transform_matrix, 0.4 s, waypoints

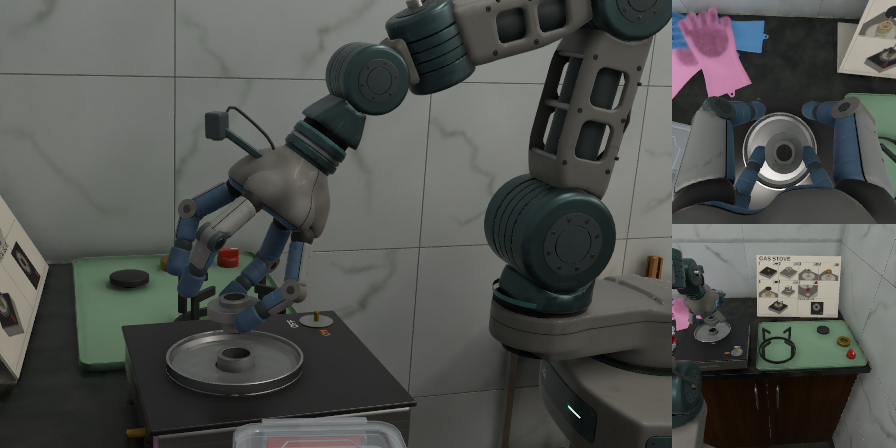R 585 129 158, 57 14 -81, -39 -83 -41, 74, tips 0 -45 157, 45 0 158, 0 48 158, -48 0 158. Base. Camera 558 975 453, -11 -96 -26, -99 10 5
matrix: 0.726 -0.386 0.569 0.585 -0.547 -0.826 0.138 0.129 0.417 -0.411 -0.811 0.158; gripper: 0.074; thumb: 0.000 -0.045 0.157; index: 0.045 0.000 0.158; middle: 0.000 0.048 0.158; ring: -0.048 0.000 0.158
base: 0.000 0.000 0.000

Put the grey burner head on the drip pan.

matrix: 0.735 -0.375 0.565 0.582 -0.538 -0.829 0.150 0.136 0.412 -0.415 -0.811 0.144; gripper: 0.059; index: 0.046 0.000 0.158; middle: 0.000 0.026 0.152; ring: -0.026 0.000 0.153
